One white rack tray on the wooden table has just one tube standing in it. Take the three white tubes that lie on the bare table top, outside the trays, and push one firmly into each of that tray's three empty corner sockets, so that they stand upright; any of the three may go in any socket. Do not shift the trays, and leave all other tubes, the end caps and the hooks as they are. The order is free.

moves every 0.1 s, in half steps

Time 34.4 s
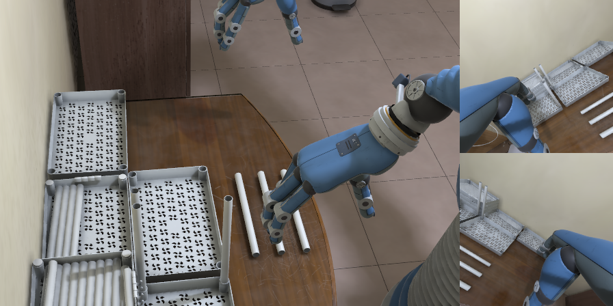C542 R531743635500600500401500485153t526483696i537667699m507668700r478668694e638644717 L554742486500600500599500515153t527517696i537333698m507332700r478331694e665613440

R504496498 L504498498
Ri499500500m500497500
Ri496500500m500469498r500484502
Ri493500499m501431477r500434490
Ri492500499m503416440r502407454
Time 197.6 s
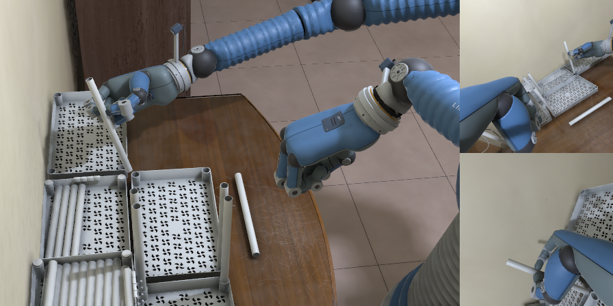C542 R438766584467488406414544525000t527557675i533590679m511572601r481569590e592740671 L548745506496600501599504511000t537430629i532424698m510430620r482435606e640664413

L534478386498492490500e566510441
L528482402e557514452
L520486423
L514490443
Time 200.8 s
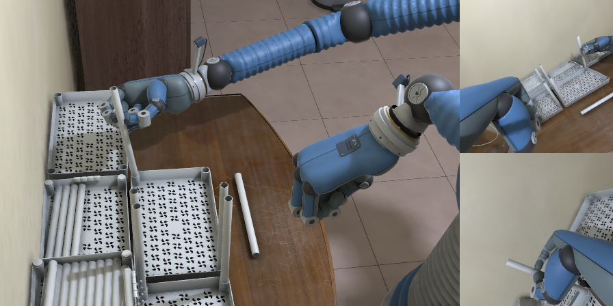C542 R449769581470491405407524527000t526556675i533590679m511572601r481569590e599753676 L554741485500600500599500515000t537430629i532424698m510430620r482435606e655666401

R545494493504500529500
R531496497500500520500
R517496499499500512500
hold
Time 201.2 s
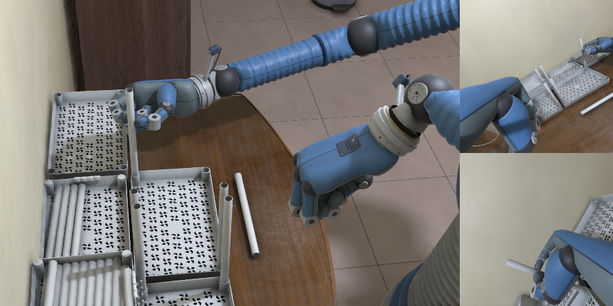C542 R454769580471491405405513528000t526556675i533590679m511572601r481569590e606763674 L554741485500600500599500515000t537430629i532424698m510430620r482435606e654666401

hold
hold
hold
R502498499
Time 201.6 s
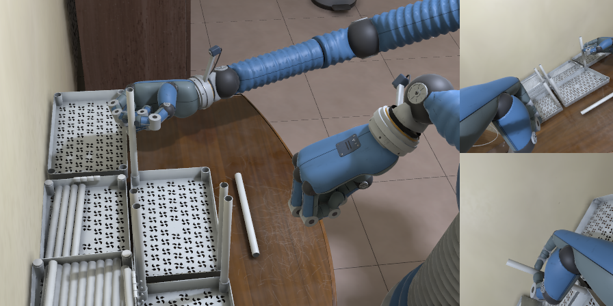C542 R454769580471490405405513528000t526556675i533590679m511572601r481569590e606764674 L554741485500600500599500515000t537430629i532424698m510430620r482435606e654666401

R502500499497500499500
hold
R503502501
R503502501500500500500
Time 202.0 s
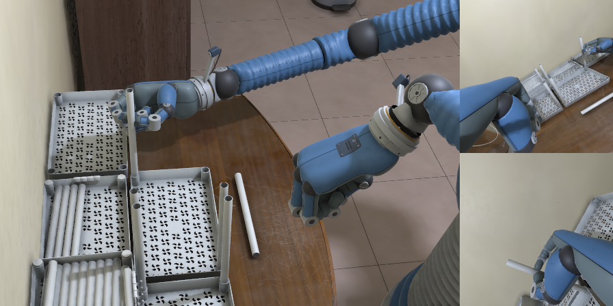C542 R454769580471489405405514528000t526556675i533590679m511572601r481569590e606764673 L554741485500600500599500515000t537430629i532424698m510430620r482435606e654666401

R503502501
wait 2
Rt501507497i502492496
R503498501t500501500i500499500
R503496501t500498500i500502500
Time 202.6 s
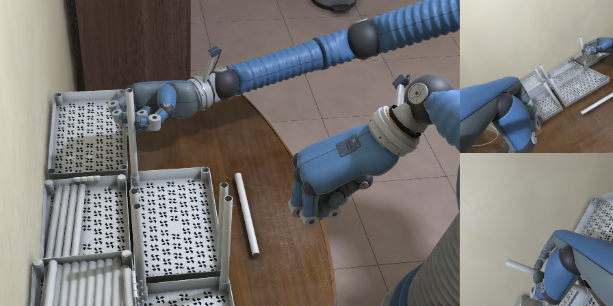C542 R454769580471489405405514528000t527556675i533590679m511572601r481569590e606764673 L554741485500600500599500515000t537430629i532424698m510430620r482435606e654666401

R503492501t499497500i499503500
R503490501t500496500i500504500
R503488501t501493500i499510500m500499505r500498504
R504488509t502495501m500498511r500498508
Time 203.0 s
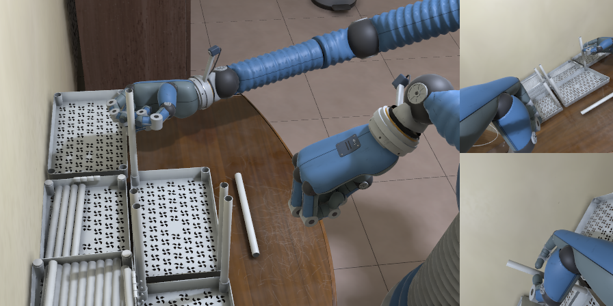C542 R454769580471489405405514528008t527550675i532598679m511571604r482567593e606764673 L554741485500600500599500515000t537430629i532424698m510430620r482435606e654666401

R507488516t502498501m500497512r500498508
R515480528503500501500m500500510r500499509
R523466536505500502500t501501500m500501507r500498508
R532440532507500506500t501500500m500501505r500499506
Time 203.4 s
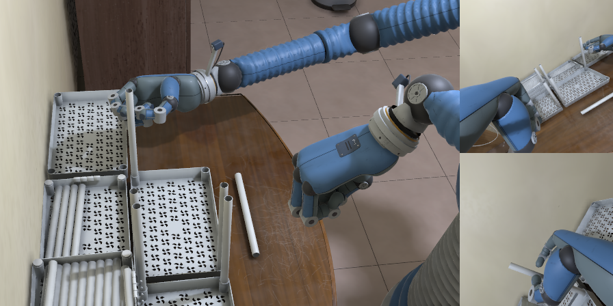C542 R456766584470490405405513529010t529549676i532601679m511570617r482565604e607763678 L554741485500600500599500515000t537430629i532424698m510430620r482435606e654666401

R538418520510498508500
R543396502511498510500m500500502
R543382489514498511500r500500501
R533380481513498509500
